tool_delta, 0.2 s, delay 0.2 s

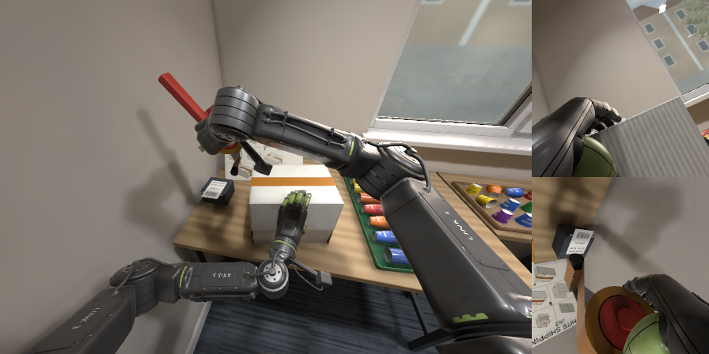R -103 206 453, 11 22 97, -82 57 -3, 96, tips 17 -8 123, 22 111 122, 6 108 125, -11 104 123, -28 101 104. L 122 417 365, 43 50 75, -7 85 -52, 88, tips 15 5 124, 21 -98 125, 4 -98 125, -12 -99 122, -27 -98 105. Base. Head -5 38. Camera 617, 0 61 79, 100 0 0

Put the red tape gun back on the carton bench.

R559431513505515537492t497521501i498465506m500485501r501491502l500500500 L498503504496500498483t501500500i500500500m499515500r499517502l500500500 B500500500 E500500
